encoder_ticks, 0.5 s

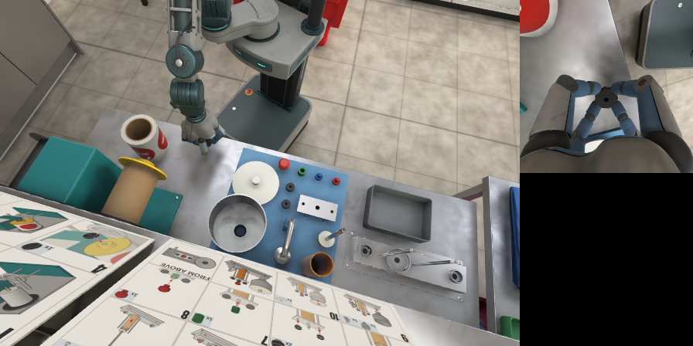R joints 29 -59 30 110 0 40 -103, 527 107 42, -1 0 -100, -68 73 0, 32, tips 0 -25 155, 25 0 156, 0 26 156, -26 0 156. Torso joints 542. Base. Camera 783 501 850, -31 -20 -93, -58 82 2
2379,1372,2395,3298,2049,2504,879,32,0,-25,155,25,0,156,0,26,156,-26,0,156,542,0,0,2048

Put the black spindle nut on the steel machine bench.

2377,1374,2435,3303,2050,2456,881,17,0,1,140,-16,-2,126,0,-15,126,16,-2,126,542,0,0,2048
